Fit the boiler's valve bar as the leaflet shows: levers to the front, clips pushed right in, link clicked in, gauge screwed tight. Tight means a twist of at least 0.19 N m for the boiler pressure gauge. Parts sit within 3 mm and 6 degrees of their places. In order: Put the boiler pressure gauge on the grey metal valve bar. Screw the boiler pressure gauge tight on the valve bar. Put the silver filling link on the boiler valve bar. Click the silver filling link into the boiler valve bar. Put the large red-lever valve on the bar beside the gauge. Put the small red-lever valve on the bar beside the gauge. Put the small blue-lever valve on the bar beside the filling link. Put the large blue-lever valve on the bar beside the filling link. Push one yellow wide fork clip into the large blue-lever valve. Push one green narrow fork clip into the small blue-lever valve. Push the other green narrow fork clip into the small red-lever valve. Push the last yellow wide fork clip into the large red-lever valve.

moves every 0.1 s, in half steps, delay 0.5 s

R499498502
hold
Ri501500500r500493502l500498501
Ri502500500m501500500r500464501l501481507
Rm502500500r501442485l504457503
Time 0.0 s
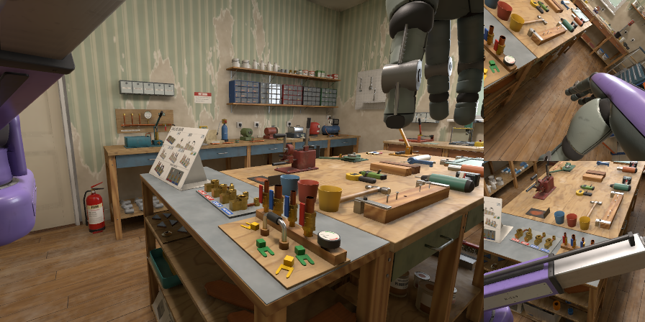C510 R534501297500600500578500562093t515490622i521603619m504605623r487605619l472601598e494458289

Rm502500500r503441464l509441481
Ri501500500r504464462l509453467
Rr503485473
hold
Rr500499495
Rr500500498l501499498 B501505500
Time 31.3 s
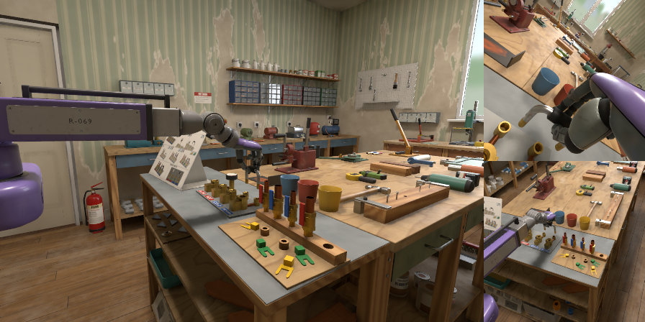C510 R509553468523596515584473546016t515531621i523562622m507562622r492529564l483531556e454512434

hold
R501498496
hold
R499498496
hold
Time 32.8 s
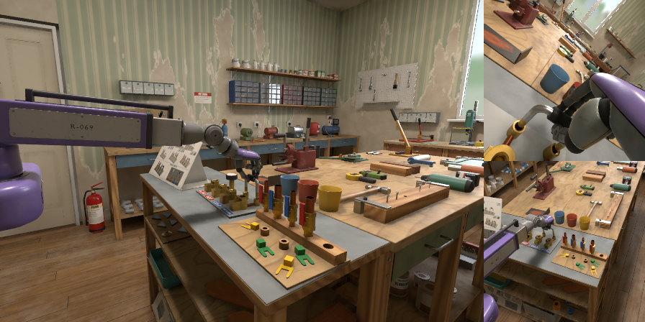C510 R509560471524596513584472546016t515531621i523562622m507562622r492529564l483531556e453517436

Rt501509497i499495499m500495498r500500499
R499500498t500499500i500499500m500499500r500500501
Ri500501500m500501500r499500500
Rr500500499
Rt500499500i500501500m500501500r500500499
Ri500501500m500501500
R500492500497500505500t500498500i500502500m500502500
R502484499495500512500
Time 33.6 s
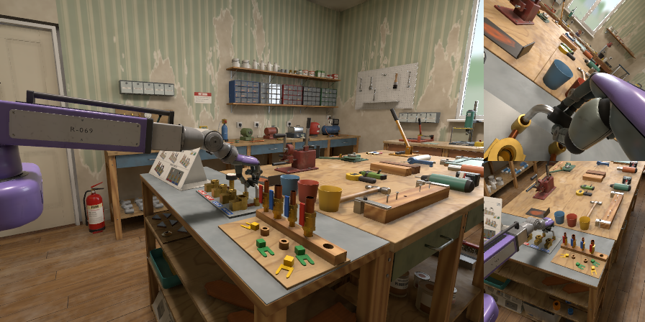C510 R509563470525596513584472546019t515530621i524563623m507563623r492529565l483531556e453519436

R502474499491500519500m500503500r500500503l500500502
R500468500488498524500t500501500m500498500r499503513l499502514
R500476500491498519500t500505501i500497500m500495500
R499486498494500510500t500508501
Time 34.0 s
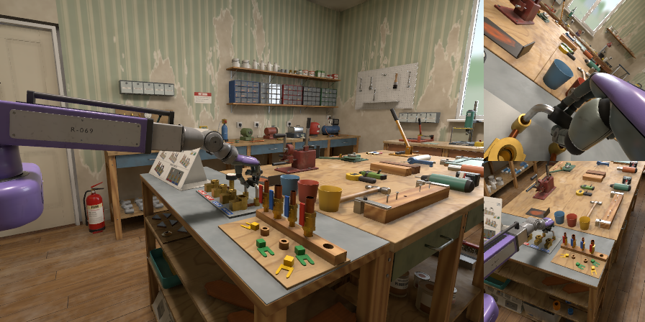C510 R509563470524596513585473546021t515529621i524565623m507565623r492529565l483531556e453518436

Rt500504500i500497500m500495500
Rt500505500i500496500m500496500
R499504498t500504500
R499510498t500503500i500497499
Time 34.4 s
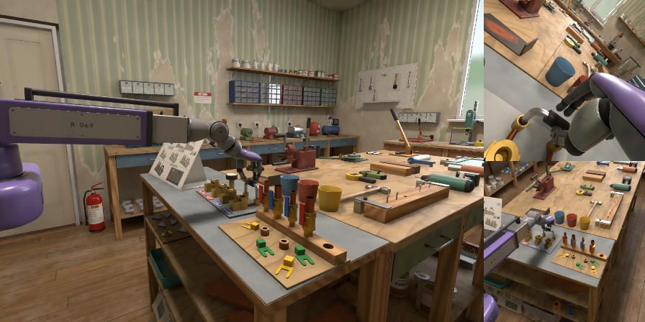C510 R509558470511599506587488548023t515528621i524566623m507565623r491530573l482531565e459510439

R500516500t500503499i500499500m499498499
R500518500t501507497i500498499m499495498r500499497l501499499
R499524498r500499496l501499497
R499528498r500499496
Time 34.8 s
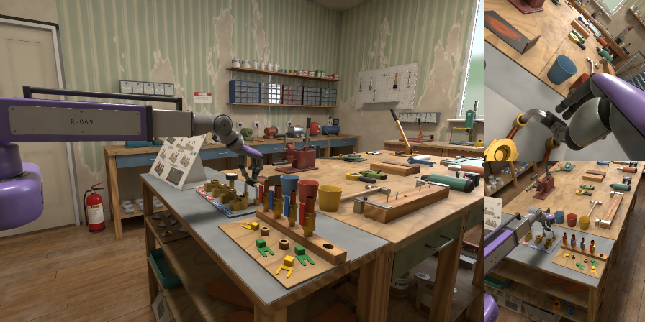C510 R509557470508600504587491548011t515535622i524561623m507559623r491532578l482533570e460509439

R500528500i499498500r500499496l501500498
hold
R502526499
Rr500500499
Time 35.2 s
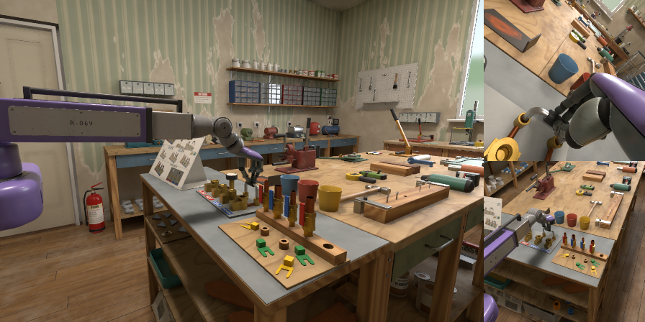C510 R508559470509599504587490548006t515538621i524559622m506558622r491531576l482532568e460511439

hold
hold
R502516499
R501502498
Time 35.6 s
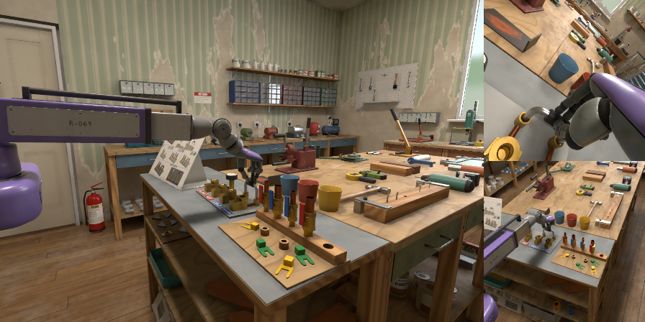C510 R508560470509599505587490548007t514538621i523560622m506559622r491530574l482531566e460511439

R507482488
R513460470499500502500t501504499m500496499
R523450440t499499500i500501500m500501500r500499500
R532454411499498502500t499493502i501504501m500507502r500500502l500500502
R540458394499498504500t499489502i501507501m500510501r500501503l500500503
R543462389t500487502i500509501m500511501l500501504
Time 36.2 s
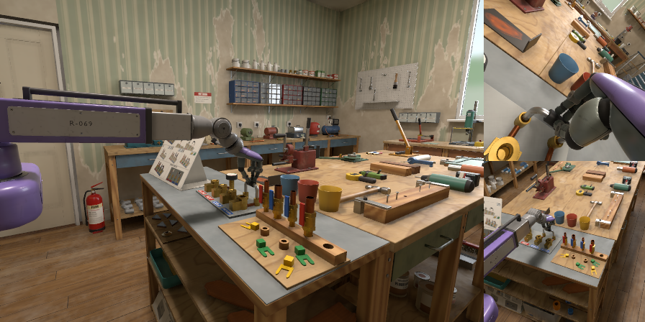C510 R509558469508600504587491548003t515540620i523558622m506556622r491531574l482531566e460510439

R546468386499500502500t500487500i500511500m500511500r500501502
R544476385497500503500t500488500i500512500m500511500r500500501l500501502
R546484384497500505500t500488500i500511500m500511500
R546492384497500505500i500508500m500508500
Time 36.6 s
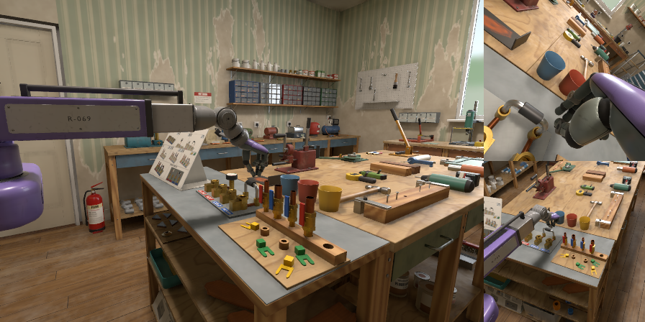C510 R514550456507600503587492549008t515537621i523561622m506559623r491530575l482531567e466501425

R545496382497498503500
R545498382497498503500
R542498387
R539500398497500503500
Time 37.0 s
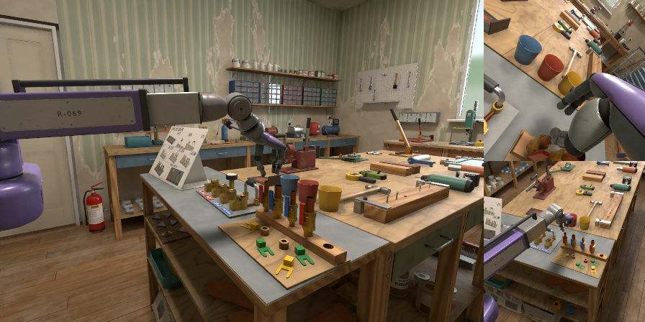C510 R524544432504600502587495549037t515522622i524574623m506574623r491531578l482532570e476496406

R528500426
R517498454
R506498478
hold
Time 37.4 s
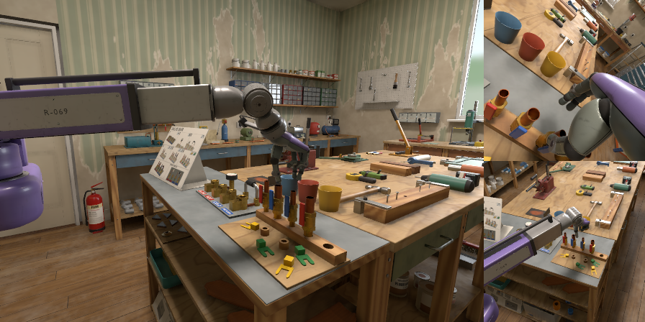C510 R534543408501600501586498550050t515515622i524580623m506580623r491531578l482532570e487495386

hold
hold
hold
hold
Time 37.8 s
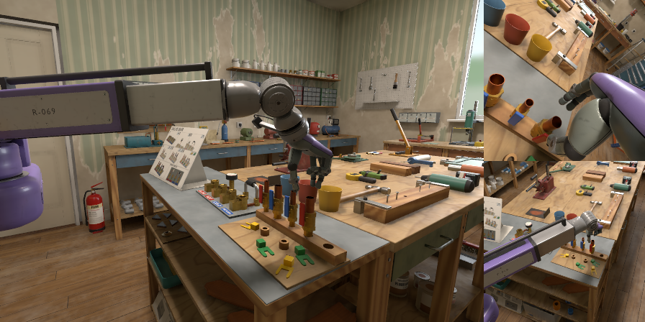C510 R539543394500600500586500550050t515515622i524580623m506580623r491531578l482532570e492495377

R499498502
hold
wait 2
R498512499
R498526499
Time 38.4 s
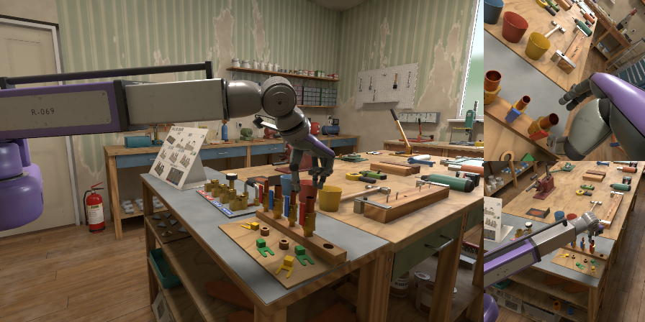C510 R539543394500600500586500550050t515515622i524580623m506580623r491531578l482532570e492495377

R498536499
R498540499t500503500i500502500m500498500
R498536499t500507500i500498500m500495500
R498528499t500506500i500494500m500492500
R498514501t500505500i500491500m500495500
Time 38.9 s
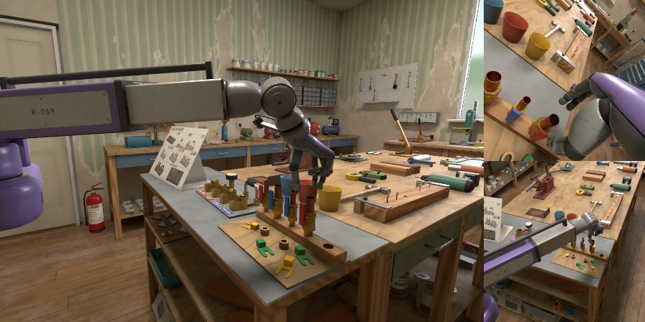C510 R539546394500600500587500550050t515515622i524580623m506580623r491531578l482532570e492497377

R498506501i500492500m500495500
Rt500502500i500494500m500496500
Rt500503500m500499500
Rt500505499i500496499m500498499
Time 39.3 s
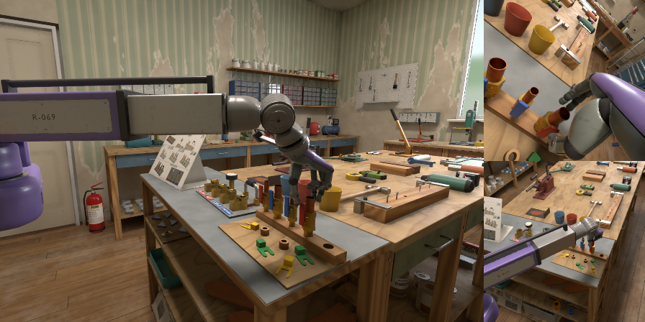C510 R539553394500600500586500550043t515520622i524580623m506576623r491531578l482532570e491504377

Rt501513496i499492498m500494498r500499496l501499498
Rt502519494i499489498m500490497l502499496
Rt502519494r500499496
R500490500t502519494i498489498m500490497r500499496l502500496
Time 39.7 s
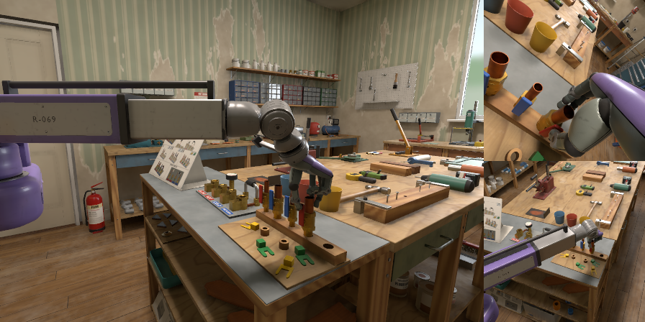C510 R539555394500600500587500550034t515522622i524570623m506571623r491531578l482532570e491504377

R500482500r500499496l501499496
R498466501r500499496l501499496
R498456499r500499496l501499496
R498458499r500499496l501500497
R498472501r500499496l500500498
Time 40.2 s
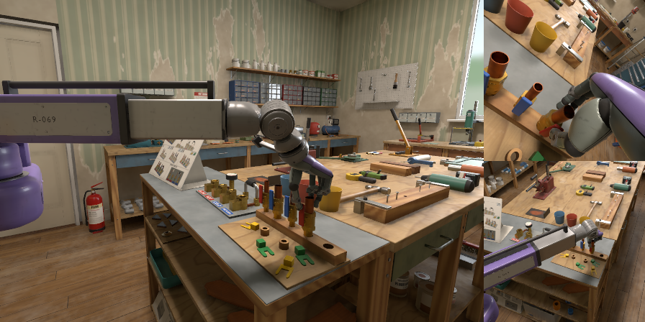C510 R539554394500600500586500550030t515525622i524569623m506570623r492530574l483531565e491504377

R498484501r500499496l500500498
hold
Rr500500497l500501499
hold
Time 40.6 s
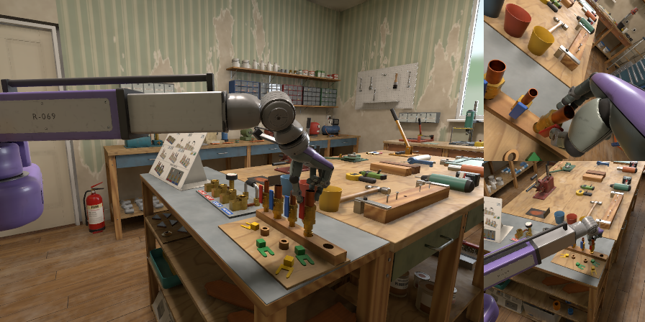C510 R539548394500600500587500550030t515525622i524569623m506570623r492529570l484530560e491498377

hold
R495480503r500501497
R490460509
R481430515
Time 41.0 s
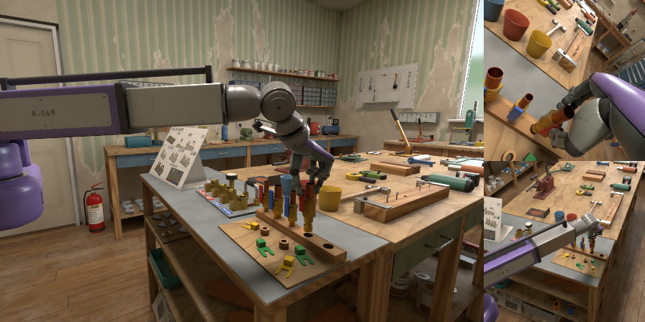C510 R539546394500600500587500550030t515525622i524569623m506570623r492528566l483531557e491497377

R475404521
R467386525
R461386533
R444410552
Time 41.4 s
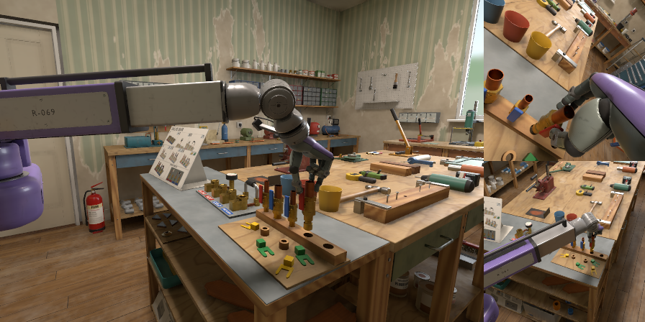C510 R538541395500600500587500550030t515525622i524569623m506570623r492529564l483531557e491494378

R426444572
R416476587501502502500
R415498593
R419510598
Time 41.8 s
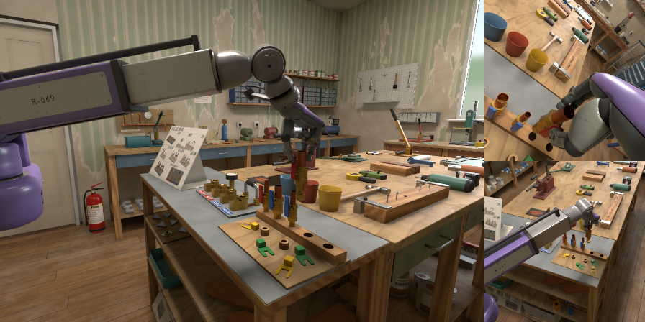C510 R532521400501600500587500550030t515525622i524569623m506570623r492529564l483531557e485476383

R421512600
R424514601
R427518605
R431520605
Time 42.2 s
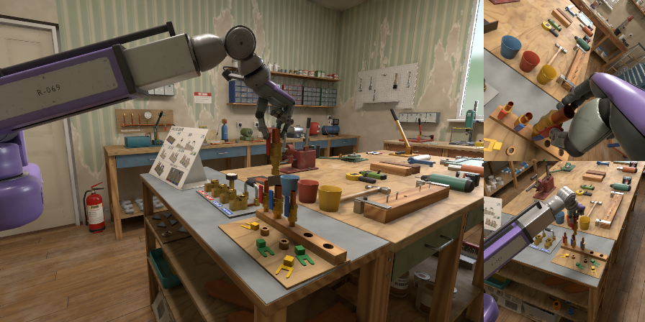C510 R514515419500600499587500549030t515525622i524569623m506570623r492529564l483531557e469471397

R433522607
R436522608
R440522609500500500500
R446524610
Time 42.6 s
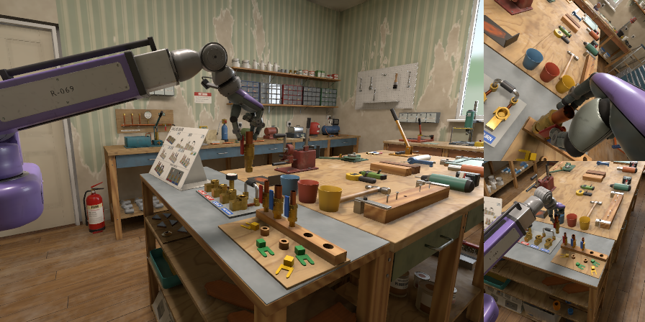C510 R498519441500600499587500549030t515525622i524569623m506570623r492529564l483531557e454475414

R449526613
R452526614
R454528616
R460534612
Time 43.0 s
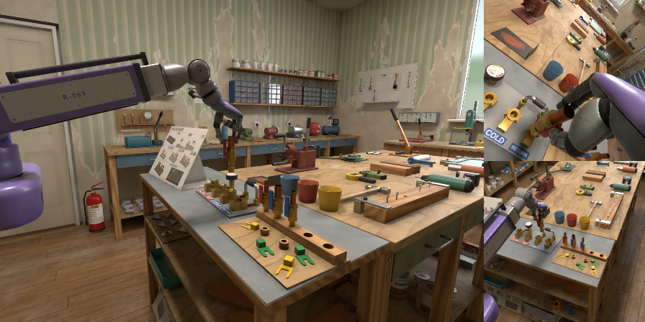C510 R486523461500600499587500549030t515525622i524569623m506570623r492529564l483531557e442479432

R466542606
R474544588
R483538567
R493520535
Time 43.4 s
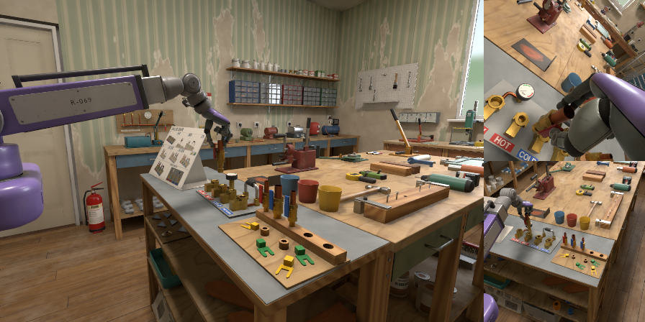C510 R476530485500600498587501549030t515525622i524569623m506570623r492529564l483531557e435484453

hold
R499496496
hold
hold
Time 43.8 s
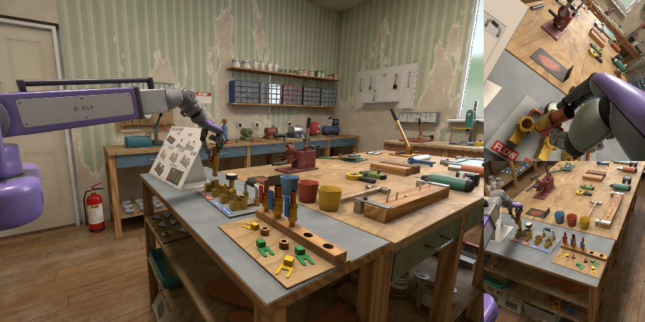C510 R470539505500600498587501549030t515525622i524569623m506570623r492529564l483531557e431491469

hold
hold
R502496493500502500500
hold
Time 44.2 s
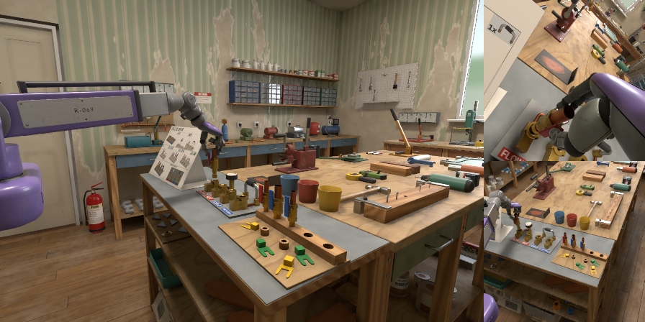C510 R469540506500600499587501549030t515525622i524569623m506570623r492529564l483531557e431492471

hold
hold
R499504498499498498500
R498514501
R498520501
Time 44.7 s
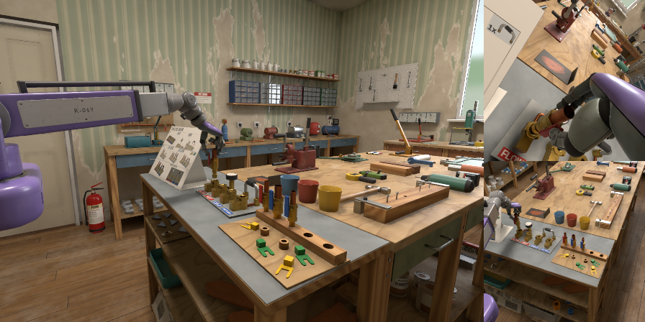C510 R470540506500600499588501548030t515525622i524569623m506570623r492529564l483531557e431492470

R499524498
R499530496
R499532496
R499526498
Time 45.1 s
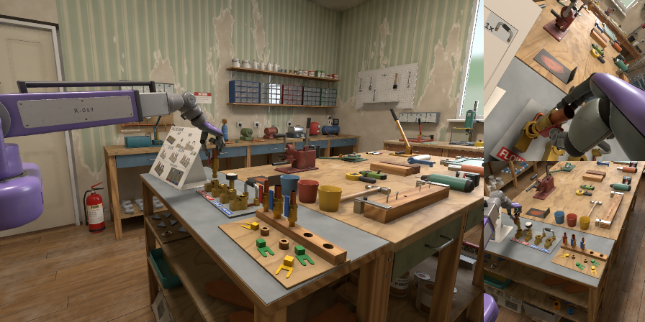C510 R470541506501600499587500549030t515525622i524569623m506570623r492529564l483531557e431494470

R499516498
hold
R499500496
hold
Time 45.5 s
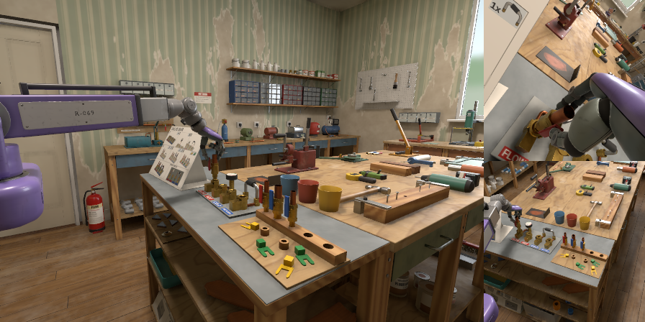C510 R469547506501600499587500549030t515525622i524569623m506570623r492529564l483531557e431499470

hold
Rt500509498i499494499m500495498r500500499
R501498498t500499500i500499500m500499500r500500501l501500500
Ri500501500m500501500r499500500l499500500
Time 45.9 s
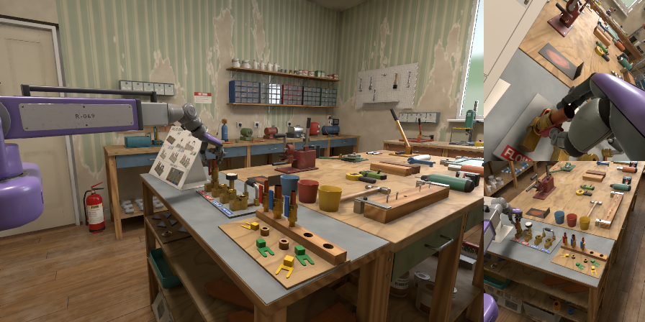C510 R469551506501600499587500549030t515525622i524569623m506570623r492529564l483531557e430501470

Ri500501500r500500499l499500500
Rt500500499i500501500m500501500r500500499l500500501
R499494498t500499500i500501500m500501500l501500500
R502474493t500496500i500506500m500505500r500500501l501500501
R508454483t500498500i500504500m500502500r500500503l501500504
R530456451499498498500t500496500i500505500m500504500r499501506l500500506
R552472416498498499500t500497500i500504500m500503500r499501506l500501505
R569482393495500497500r499501506l500501505
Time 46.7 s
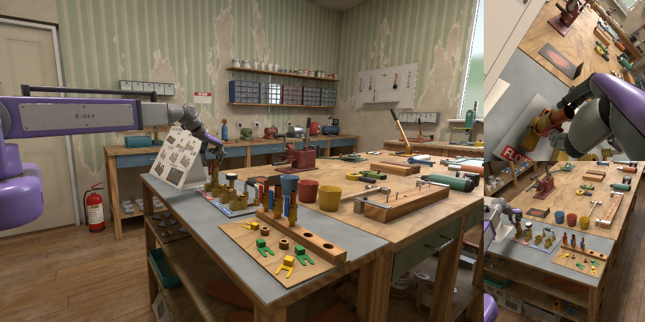C510 R469551506501600499587500549034t515522621i524571623m506572623r492529564l482531557e431501470

R571486388r500501507l500501505
R571488386495500497500r500501504l500500506
R571490386495500497500r500501503l500501505
R571496386495500497500r500501502l500501504
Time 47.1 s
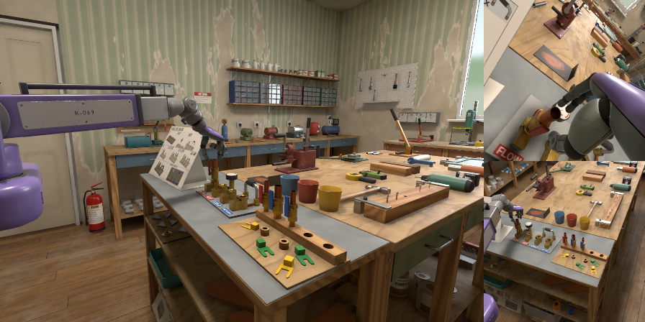C510 R474543500501600498587500550043t515519622i524576623m506576623r492529569l482531561e435495462

R571500386495500497500
R571504386495500497500
R568506391495500497500
R569508393495500497500
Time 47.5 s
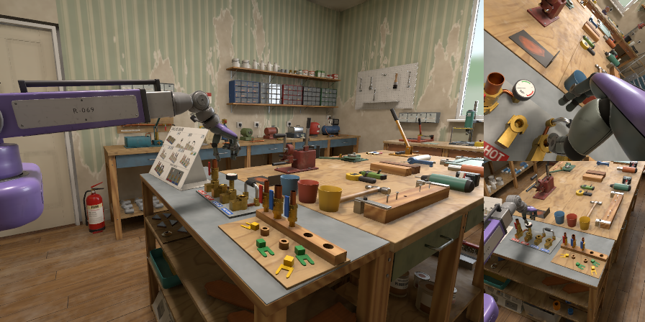C510 R489541476503600495587500550047t515517622i524579623m506578623r492531576l482532568e446493444

R562508400495500497500
R546506424495502497500
R528502451
R513500478498500499500
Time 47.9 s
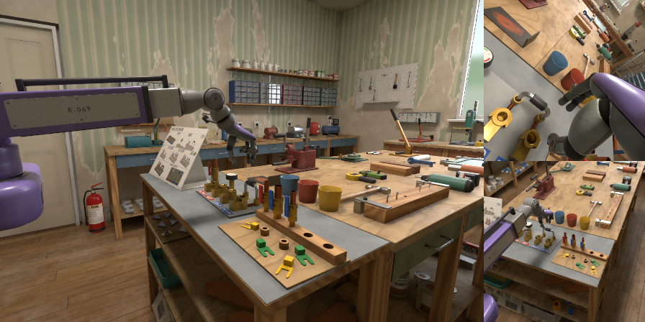C510 R506541450504600492587500550047t515517622i524579623m506578623r492532578l482532570e459494426

hold
hold
hold
R499498498
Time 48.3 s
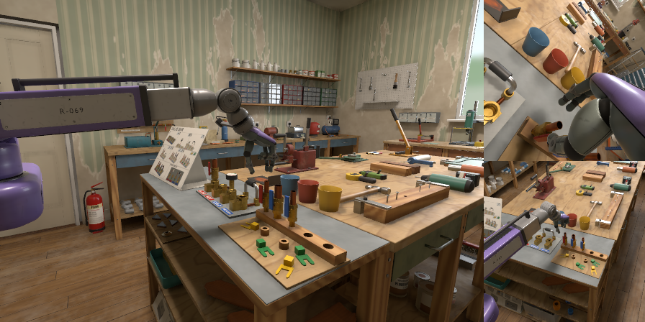C510 R516543434505599490587500550047t515517622i524579623m506578623r492532578l482532570e467495415

hold
R498498501
hold
hold
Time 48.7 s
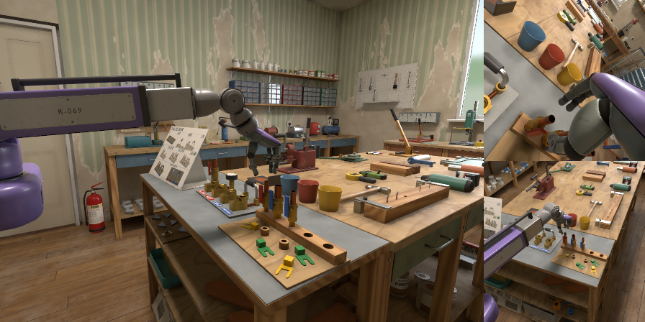C510 R517543433506599489587500550047t515517622i524579623m506578623r492532578l482532570e468495414

R499500498
hold
hold
R500516500
R500538500
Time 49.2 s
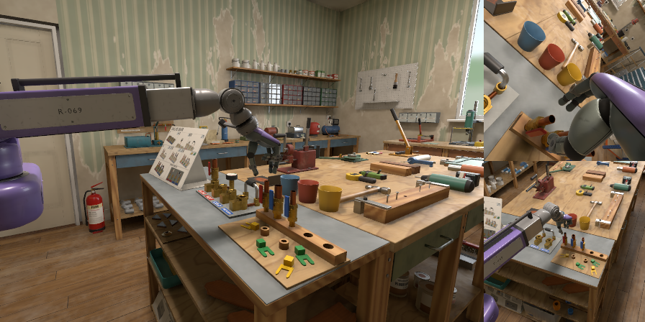C510 R517543433506599489587500550047t515517622i524579623m506578623r492532578l482532570e468495414

R499558498
R499566498t500501501i500498500m500498500
R499558498t500504501i500494500m500494500
R498542499t500508500i500491500
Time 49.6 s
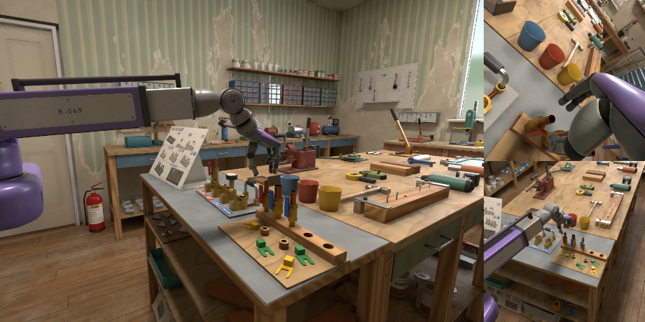C510 R517544433506599489587500550047t515517622i524579623m506578623r492532578l482532570e468496414

R498522499t500506500m500495500
R498510499t500504500i500495500m500495500
Rt500504500m500496500
Rt500503499i499496499m500499499
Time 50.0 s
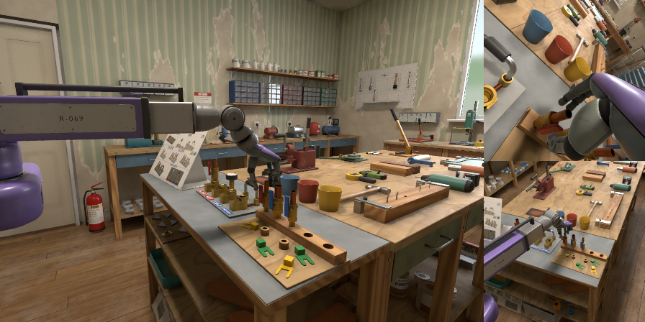C510 R517558433506599489587500550040t515519622i524575623m506574623r492532578l482532570e468506414

Rt501511497i499493499m500496498r500499497l501499498
Rt502518494i499490498m500492497r500499496l501499496
Rr500499496
R500496500t501513496i499492498m500494498r500499496l501499496
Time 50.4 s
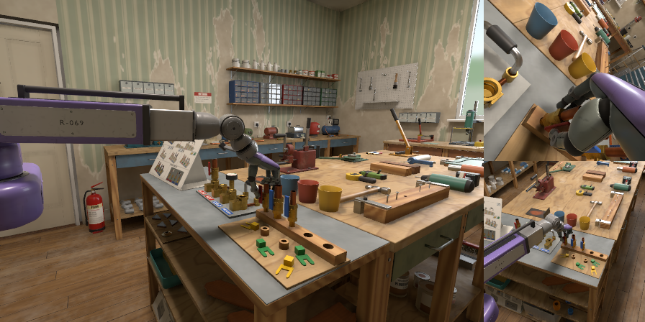C510 R517561433506599489587500550031t515523622i524569623m506570623r492532578l482532570e468509414

R500490500r500499496l501500496
R499480498r500499496l501500496
R499466498r500499496l501500496
R498458499r500499496l501500496
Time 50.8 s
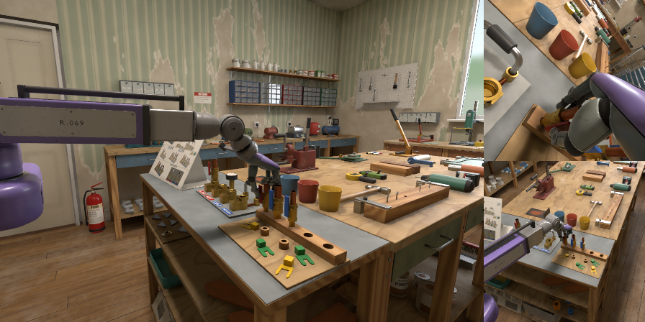C510 R517561433506599489587500550028t515526622i524568623m506569622r492531575l483531566e468509414

R498462501t502515496i498491499m500493498r500499496l500500496
R500474500t502517495i498490498m500492498r500499496
R499486498t502519494i498488497m500490497r500500496
hold
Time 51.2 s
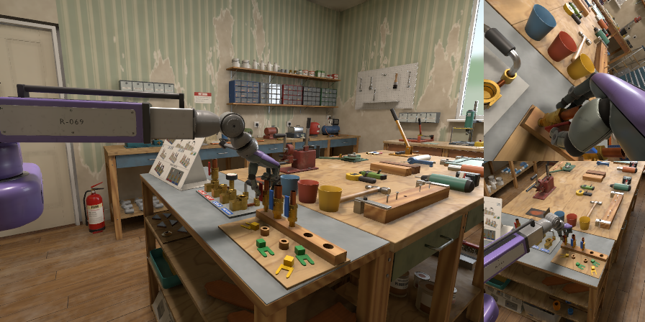C510 R517557433506599489587500550028t515525622i524568623m506569622r492529571l483531561e468506414

Rm500491497r500500497
Ri498489498r500500497
hold
R495494505
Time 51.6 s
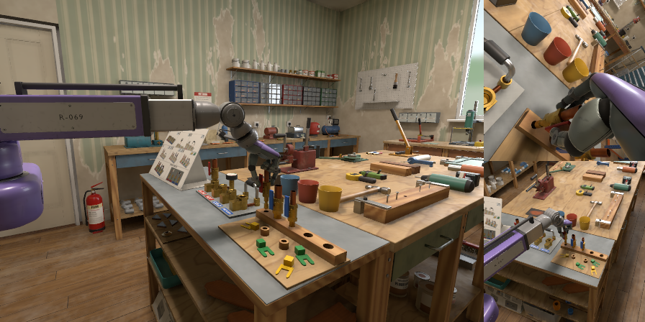C510 R517552433506599489587500550028t515525622i524567623m506569623r492528566l483531557e468502414

R488490516
R474482536499502498500
R458472561
R447468580
